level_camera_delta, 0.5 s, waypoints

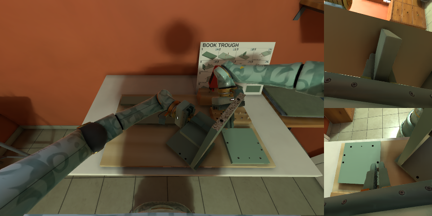R 276 431 271, 14 74 -65, -98 1 -21, 6. L 151 372 207, 70 -1 -71, 2 100 0, 15. Base. Head 0 50. Camera 555, 0 77 64, 100 0 0

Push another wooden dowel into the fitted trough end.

R470506508500568501494 L500499499500500499485 B500500500
